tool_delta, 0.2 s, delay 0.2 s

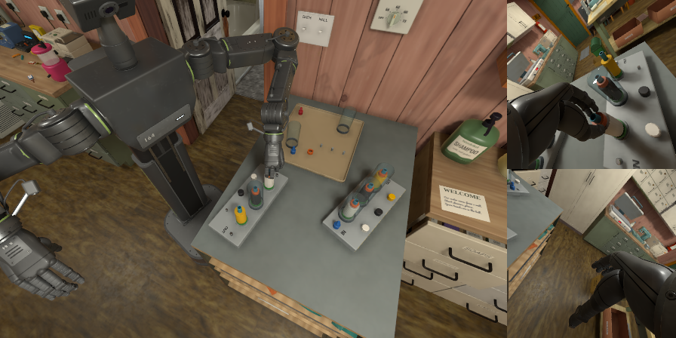R -402 477 110, 0 100 0, 75 0 -67, 81, tips 13 -10 103, 18 89 104, 3 90 105, -11 90 102, -24 88 86. L 29 655 453, 0 100 0, 2 0 100, 23, tips 14 -19 105, 20 -54 105, 5 -54 105, -8 -36 47, -18 -35 43. Base. Camera 1651, -3 81 58, 100 4 0

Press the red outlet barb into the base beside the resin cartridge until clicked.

R500499500500500500500t500500500 L472575457500500489515t499505500i500490500m500490500r500502504l500502504 B500500500
